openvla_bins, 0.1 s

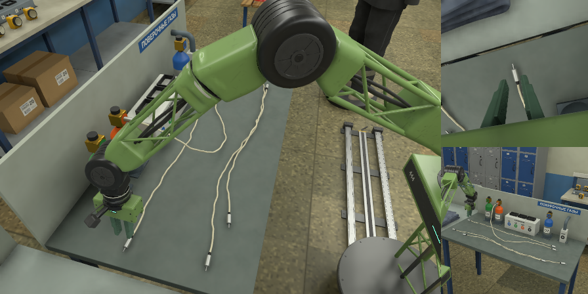R -262 239 824, -5 83 56, -96 -20 20, 25. Base. Camera 797, 0 -72 -69

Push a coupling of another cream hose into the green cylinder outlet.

128 132 132 128 128 128 61 128 128 128
